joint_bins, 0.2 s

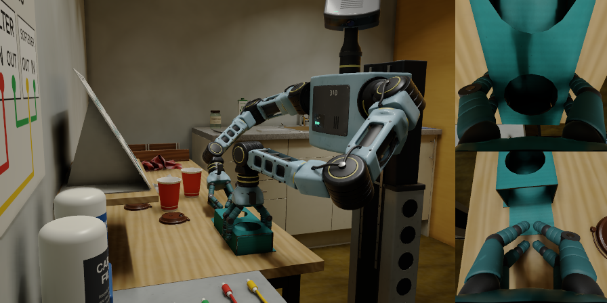R joints 53 74 -86 108 117 -44 14, 385 -203 34, 2 67 -74, 100 -8 -5, 5, tips 19 -10 131, 19 11 131, -19 10 131, -19 -10 131. L joints 47 25 -70 105 -128 98 -111, 391 49 36, 0 0 -100, -100 3 0, 100, tips 18 58 132, 19 -59 132, -19 -59 131, -19 58 132. Torso joints 674. Base. Camera 751 1012 415, -30 -94 -15, -95 30 1

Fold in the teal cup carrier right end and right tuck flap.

128 128 128 129 128 128 129 10 128 128 128 128 128 128 128 128 128 128 128 128 128 128 128 128 128 128 128 195 128 128 128 128 128 128 128 128 128 128 128 128 128 128 128 128
